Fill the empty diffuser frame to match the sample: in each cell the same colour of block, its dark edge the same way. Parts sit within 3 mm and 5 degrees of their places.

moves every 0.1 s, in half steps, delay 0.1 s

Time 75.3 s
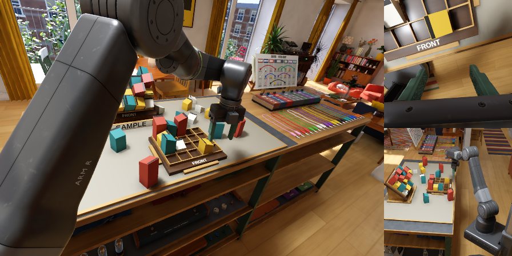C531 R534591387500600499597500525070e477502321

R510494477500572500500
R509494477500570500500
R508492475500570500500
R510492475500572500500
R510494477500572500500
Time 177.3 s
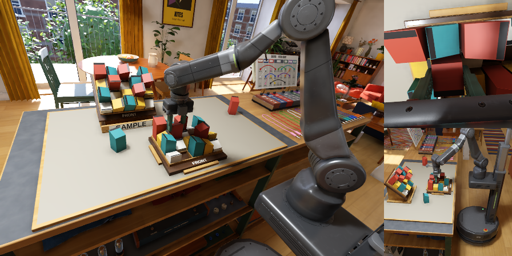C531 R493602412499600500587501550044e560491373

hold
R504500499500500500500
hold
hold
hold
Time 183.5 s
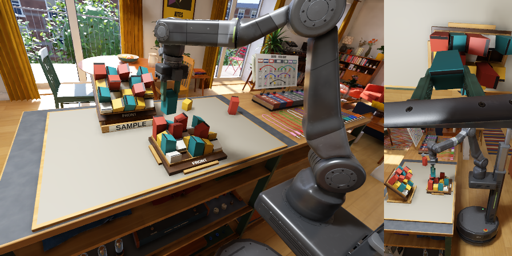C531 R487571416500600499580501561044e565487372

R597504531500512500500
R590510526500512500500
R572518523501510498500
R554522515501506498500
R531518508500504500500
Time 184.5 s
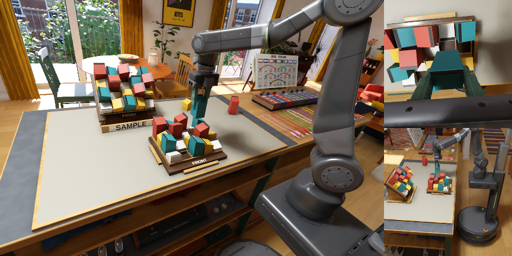C531 R514576425500600499587501550044e581480372

R503516497502500499500
R501536498
R501558498
R502572499
R502580499
R502576499
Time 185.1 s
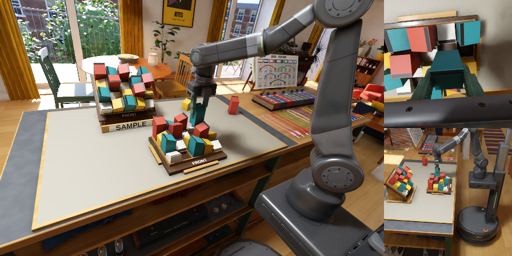C531 R514588424500600500587500550044e577482374

R504560499
R504542499
R504528499
R502520499
R502518499
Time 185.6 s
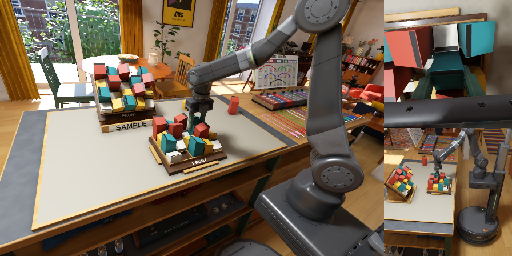C531 R514603424500600500587500550044e570486378

R504520499
R504512499
hold
R502498499
hold
R502500499500500500510
hold
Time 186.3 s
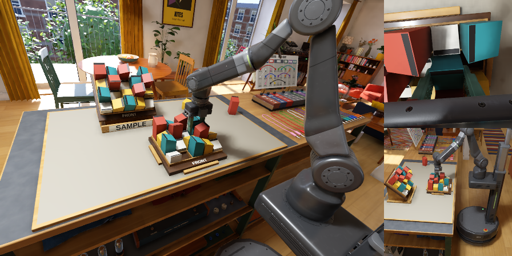C531 R514607425500600500587500550044e567488379

hold
hold
R503494497
R501480498
R502466499500500500518
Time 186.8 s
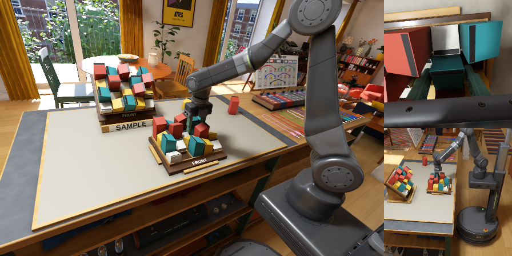C531 R514607424500600500587500549054e568488379

R502450499
R504438501
R511428512500502500500
R522426529500504500500
R539442554500508500500
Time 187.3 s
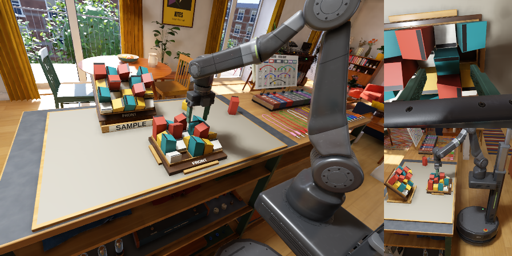C531 R515593425500600500587500549072e574484376

R553466575500510500500
R560484588500512500500
R564496589500514500500
R565500591500514500500
R565502591502514499500
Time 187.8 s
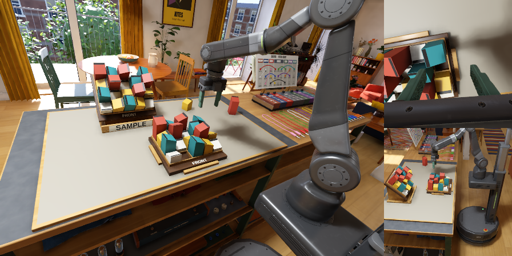C531 R528585445500600499592501540072e581483382

R563500591502514499500
R563500591502512499500
R565500591500512500500
R565500591500514500500
R564500589502514499500
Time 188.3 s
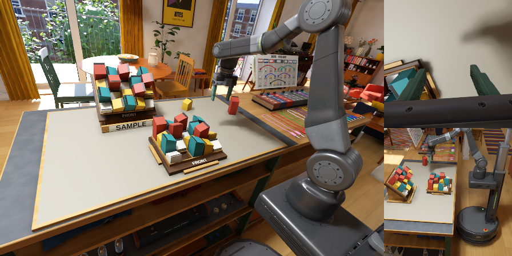C531 R545585470499600499596501529072e584487396

R562500589502512499500
R562500589501512498500
R563502591501514498500
R563502591500514500500
R562504589500514500500
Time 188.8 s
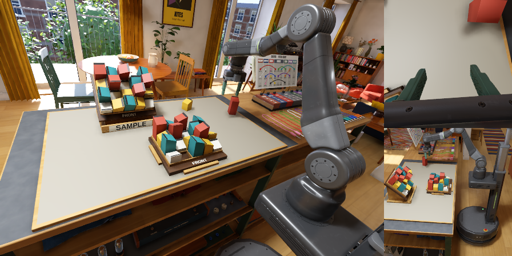C531 R562586495500600500599500516072e587494412

R559510582502512499500
R552516573502510499500
R539520554502508499500
R526524537502506499500
R512514515
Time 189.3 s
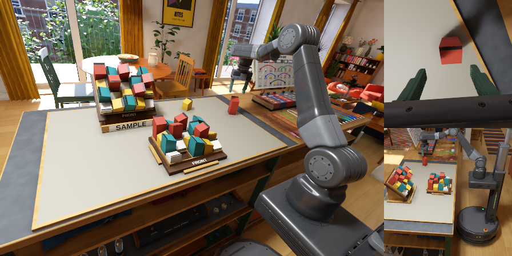C531 R577590516500600499600500506072e591506428

hold
hold
hold
hold
hold
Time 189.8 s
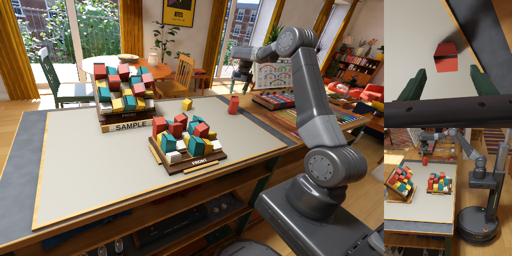C531 R579592518500600500600500505072e591508430

R497498497
hold
R497500497
hold
R499498498
hold
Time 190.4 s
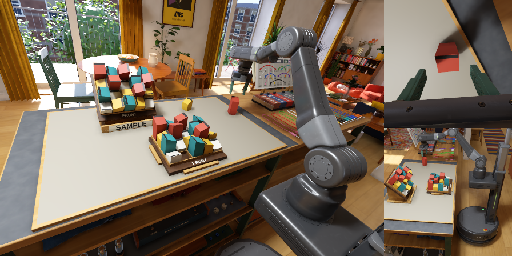C531 R578592518500600500600500505072e591508429

R499504498
R499518498
R499534496499500502500
R499546496
R501544498
R499532498
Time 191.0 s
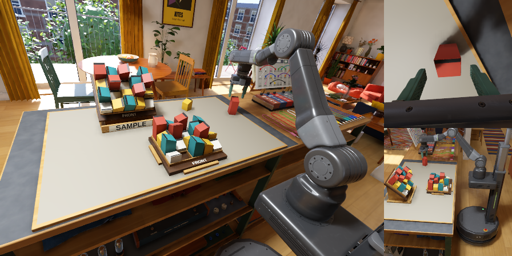C531 R578598518499600499600501505072e590509431

R499516498
hold
hold
R501498498502500499461
hold
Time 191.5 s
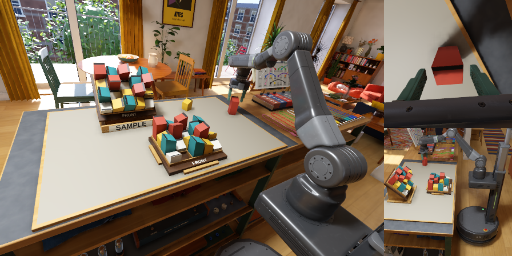C531 R578603518499600499600501505072e590511432

hold
hold
R499498498
hold
hold
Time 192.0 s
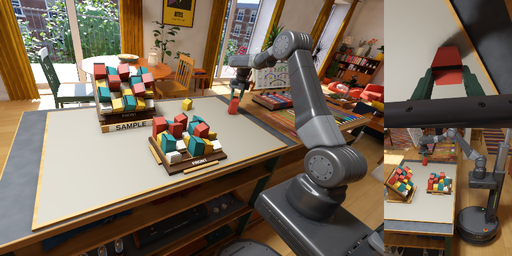C531 R578603518499600500600500505044e590511432

hold
R499496498
R499484498
R498470494500502500500
R488452476500508500500
R474440455500516500500
R459444430500524500500
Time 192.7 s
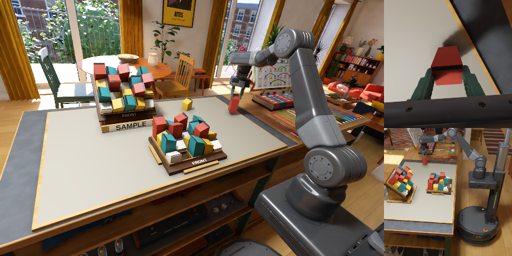C531 R577598516499600500600501502044e590508430

R451454414500528500500
R447462406500532500500
R445464407498534501500
R445464407498532501500
R447464406498532501500
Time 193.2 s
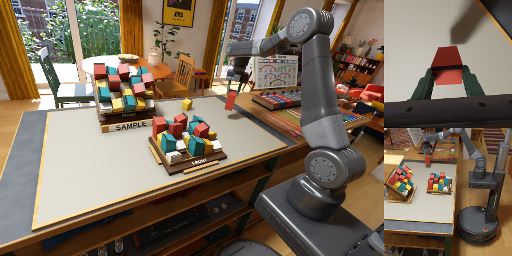C531 R564586495500600500597501475044e588494411

R447464406500534500500
R447464406500534500500
R445464407498532501500
R447464406498532501500
R447466408500532500500
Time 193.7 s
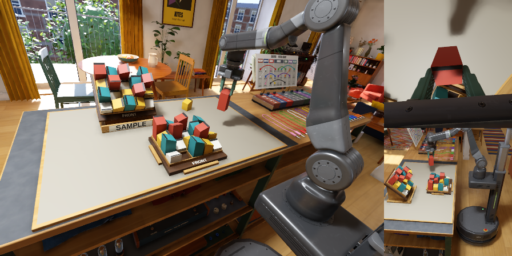C531 R548576470500600500585500447044e587484392

R447466408501532502500
R445466407499534502500
R447468406498534501500
R450474412500532500500
R454484419500528500500
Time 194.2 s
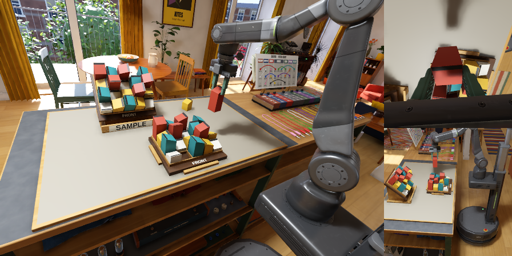C531 R533568445500600500564500423044e589479377

R465498437498522501500
R476508457498516501500
R488508478
R498502492501502502500
hold
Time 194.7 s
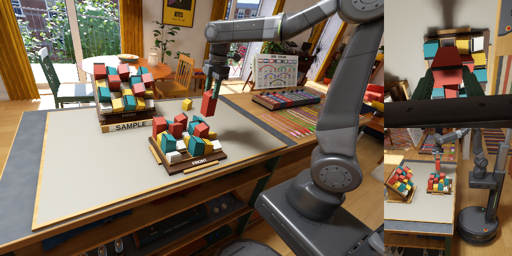C531 R525567430500600500549500413044e589478371

hold
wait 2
R502498501
hold
hold
R504498499
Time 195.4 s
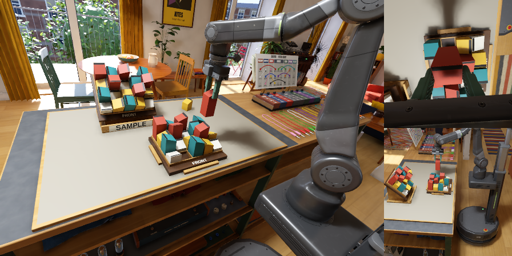C531 R525567431499600500549501413044e589478371

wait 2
R502516499499500498500
R500536500
R500560500
R502574499
R502580499
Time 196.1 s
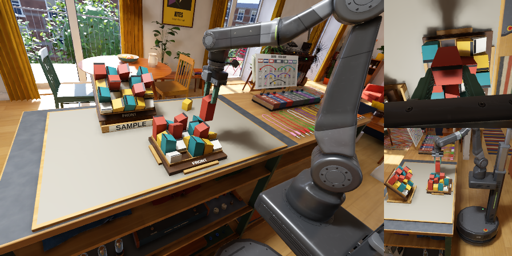C531 R525575431501600500549500413044e586479373

R501578498
R501562498
R504542499
R504528499
R504520499
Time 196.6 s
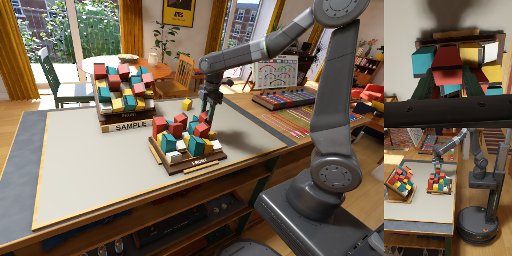C531 R524594431500600500549500413044e579482378

R502518499
R502520499
R502512499
hold
hold
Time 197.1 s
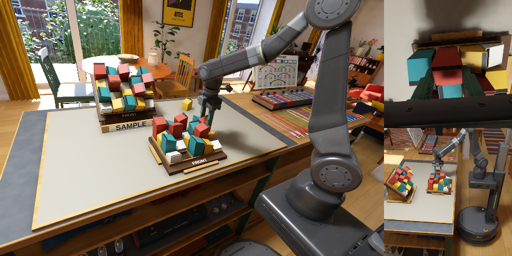C531 R525599431500600500549500413044e577483379

R502500499500500500510
hold
hold
hold
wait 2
R503492497
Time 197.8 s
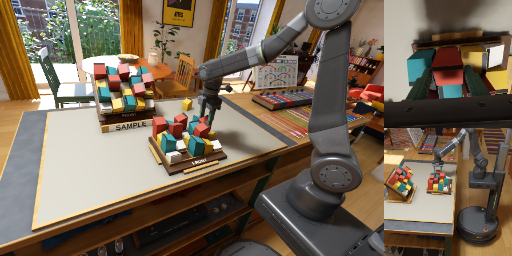C531 R525599431500600500549500413054e576484379

R503480497
R502468499500500500518
R502460499
R499454513502498499500
R493450535504494499500
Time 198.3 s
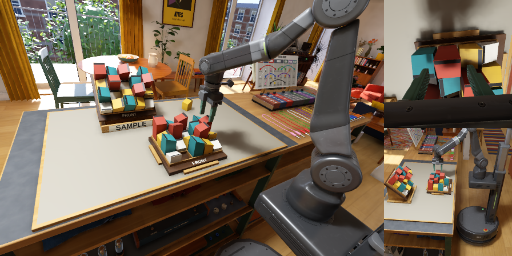C531 R525592431501600500549500413071e579482377

R485458562503492497500
R480476584505490495500
R480494596507488494500
R478504599507486494500
R478510599507486494500
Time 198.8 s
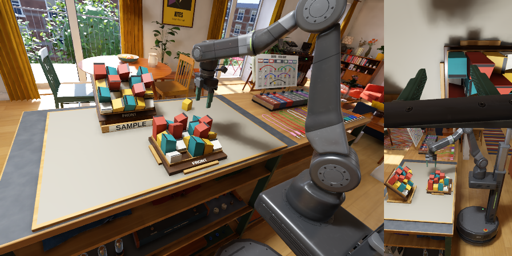C531 R520585451504600505557501418072e575486385

R478516599509486494500
R478518597509486494500
R478518597507486494500
R478518597507488494500
R478518597507488494500
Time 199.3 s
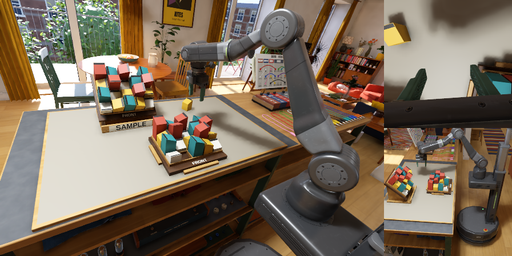C531 R513590478509599511568502426072e563499401

R477518595507486494500
R480520596506486492500
R480526590506488492500
R480530584507490494500
R485530568505490497500
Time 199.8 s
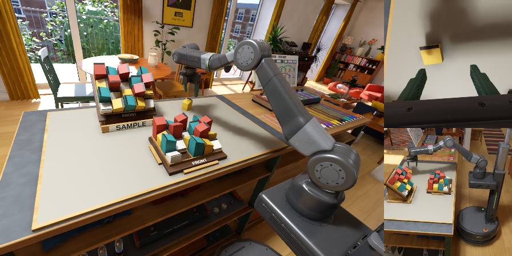C531 R507596504515597517576500435072e552521418

R491530546505492497500
R496522524
R500510508
hold
hold
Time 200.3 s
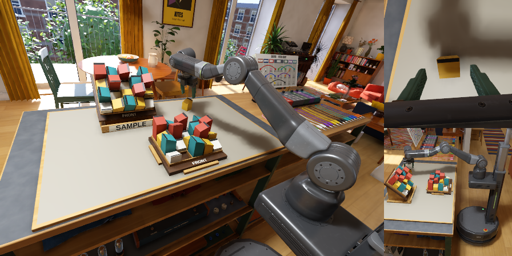C531 R505602513516597520579500438072e548536425

hold
R502514499
R504532499
R504550499
R503554497500502500500
R501546498
